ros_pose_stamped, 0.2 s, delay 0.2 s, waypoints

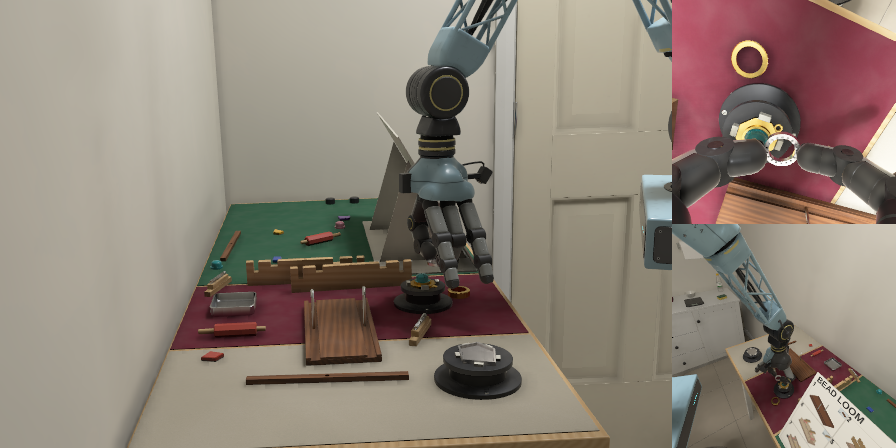R 494 229 81, 0 4 -100, -64 77 3, 22, tips 0 -25 158, 30 106 171, 0 20 160, -30 107 170. Base. Camera 226 1454 468, 33 -91 -25, -94 -33 -4
pose: {position: {x: 0.4941, y: 0.2288, z: 0.0810}, orientation: {x: -0.342, y: 0.940, z: 0.018, w: 0.004}}
gripper: {position: 0.0223}
thumb: {thumb_x: 0.0000, thumb_y: -0.0254, thumb_z: 0.1578}
index: {index_x: 0.0303, index_y: 0.1063, index_z: 0.1708}
middle: {middle_x: 0.0000, middle_y: 0.0201, middle_z: 0.1602}
ring: {ring_x: -0.0303, ring_y: 0.1075, ring_z: 0.1701}
base: {forward: 0.0000, left: 0.0000, turn_left: 0.000}

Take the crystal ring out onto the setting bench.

pose: {position: {x: 0.4512, y: 0.2461, z: 0.0749}, orientation: {x: -0.169, y: 0.985, z: 0.041, w: 0.000}}
gripper: {position: 0.0072}
thumb: {thumb_x: 0.0000, thumb_y: -0.0230, thumb_z: 0.1564}
index: {index_x: 0.0303, index_y: 0.1062, index_z: 0.1709}
middle: {middle_x: 0.0000, middle_y: 0.0153, middle_z: 0.1583}
ring: {ring_x: -0.0303, ring_y: 0.1074, ring_z: 0.1702}
base: {forward: -0.0002, left: 0.0000, turn_left: 0.000}
